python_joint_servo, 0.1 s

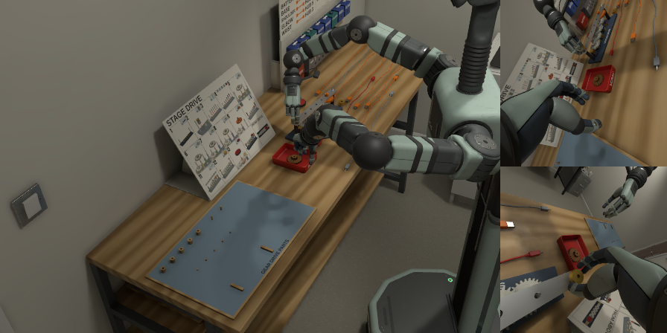R joints 117 26 -12 61 -63 -53 -64, 538 -299 102, 0 1 -100, 4 100 1, 29, tips 13 19 104, 20 60 105, 5 60 105, -8 34 55. L joints 110 24 73 100 42 -6 -71, 497 -24 138, 0 0 -100, -45 89 0, 40, tips 13 -13 105, 20 -65 105, 6 -66 106, -9 -34 55. Torso joints 744. Base. Camera 479 1378 1203, 11 -78 -62, -99 -9 -7
right.servo_j([2.039, 0.459, -0.202, 1.060, -1.099, -0.933, -1.118])
right.gripper.move(0.029)
right.move_thumb(0.013, 0.019, 0.104)
right.move_index(0.020, 0.060, 0.105)
right.move_middle(0.005, 0.060, 0.105)
right.move_ring(-0.008, 0.034, 0.055)
left.servo_j([1.923, 0.414, 1.279, 1.741, 0.735, -0.107, -1.234])
left.gripper.move(0.040)
left.move_thumb(0.013, -0.013, 0.105)
left.move_index(0.020, -0.065, 0.105)
left.move_middle(0.006, -0.066, 0.106)
left.move_ring(-0.009, -0.034, 0.055)
torso.move(0.744)
base.move(0.000, 0.000, 0.000)

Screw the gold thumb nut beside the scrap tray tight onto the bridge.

right.servo_j([1.870, 0.542, 0.174, 0.805, -1.021, -1.401, -1.317])
right.move_thumb(0.012, 0.018, 0.104)
right.move_middle(0.005, 0.059, 0.105)
left.servo_j([1.925, 0.415, 1.280, 1.744, 0.736, -0.107, -1.232])
left.gripper.move(0.041)
left.move_thumb(0.013, -0.012, 0.105)
left.move_index(0.020, -0.066, 0.105)
